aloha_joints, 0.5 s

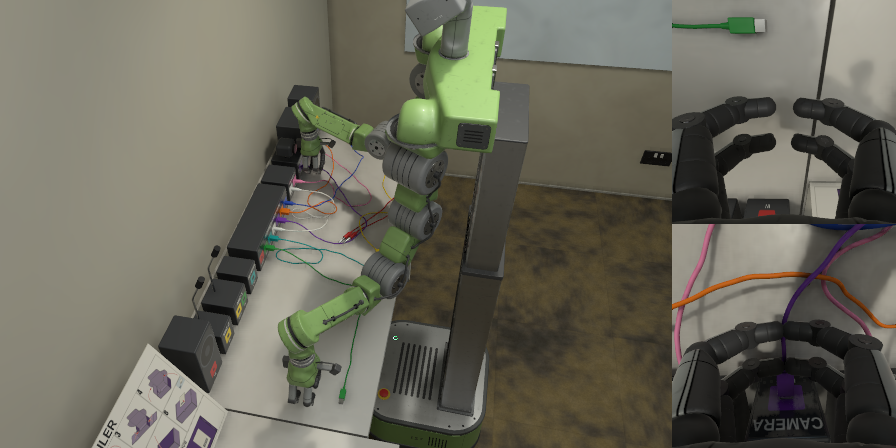R joints 20 10 28 61 132 129 24, 492 -355 884, -9 1 -100, 1 100 1, 0, tips 19 -7 131, 18 6 132, -18 8 130, -18 -8 130. L joints 61 -5 33 82 124 142 -26, 272 544 926, 0 0 -100, -1 100 0, 13, tips 19 15 130, 18 -15 131, -18 -15 130, -18 15 131. Torso joints 819. Base. Camera -32 1261 2249, 20 -69 -70, -97 -24 -4
[1.059, -0.083, 0.578, 1.426, 2.168, 2.484, -0.454, 0.10, 0.019, 0.015, 0.130, 0.018, -0.015, 0.131, -0.018, -0.015, 0.130, -0.018, 0.015, 0.131, 0.351, 0.167, 0.482, 1.059, 2.308, 2.253, 0.418, 0.00, 0.019, -0.007, 0.131, 0.018, 0.006, 0.132, -0.018, 0.008, 0.130, -0.018, -0.008, 0.130, 0.819, 0.000, 0.000, 0.000]

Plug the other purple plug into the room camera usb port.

[1.053, -0.079, 0.575, 1.423, 2.168, 2.482, -0.447, 0.11, 0.019, 0.015, 0.130, 0.018, -0.015, 0.131, -0.018, -0.015, 0.130, -0.018, 0.015, 0.131, 0.339, 0.221, 0.461, 1.023, 2.320, 2.232, 0.439, 0.00, 0.019, 0.011, 0.117, 0.018, -0.021, 0.110, -0.018, -0.016, 0.111, -0.018, 0.016, 0.111, 0.819, 0.000, 0.000, 0.000]
